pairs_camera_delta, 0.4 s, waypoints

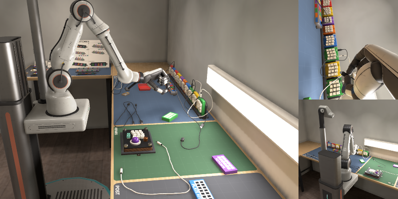R 120 -59 1624, 79 60 9, 44 -66 61, 0, tips 24 52 156, 26 77 156, 10 64 89, -14 61 79, -31 60 72. Base. Camera 659, 1 -94 -35

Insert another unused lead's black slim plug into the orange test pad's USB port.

position x=-29 y=-58 z=+86 rotation rx=-22.4 ry=+4.1 rz=-9.6 thumb thumb_x=+2 thumb_y=+10 thumb_z=-5 index index_x=+1 index_y=-6 index_z=-2 middle middle_x=+0 middle_y=+0 middle_z=+0 ring ring_x=+0 ring_y=+0 ring_z=+0 little little_x=+1 little_y=+0 little_z=+0 | base forward=+0 left=+0 turn_left=+0.0
